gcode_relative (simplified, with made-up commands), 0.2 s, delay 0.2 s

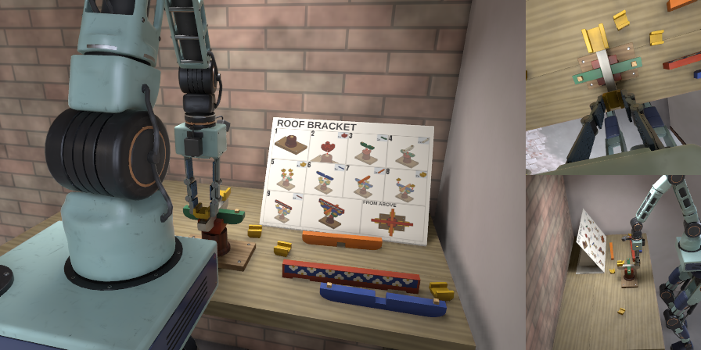R 374 30 162, -1 1 -100, -1 -100 -1, 35. Base. Camera -363 -284 524, 91 22 -35, 24 -97 0

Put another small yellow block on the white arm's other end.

G91 G1 X0.6 Y-0.3 Z-0.7 A0.0 B0.0 C0.0 S27.5
